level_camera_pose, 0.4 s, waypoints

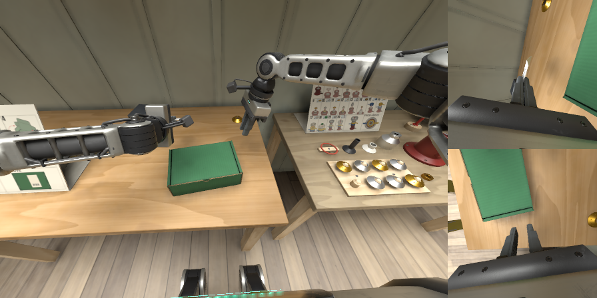R 73 345 403, -24 97 -5, -20 0 98, 20. L -173 307 407, 0 46 89, 0 89 -46, 0. Base. Head -3 48. Camera 507, 0 74 67, 100 0 0
R518586351476597495480500598020 L457577352500546589500589454000 B500500500 E500500

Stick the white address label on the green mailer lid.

L488578327483550585510587451000
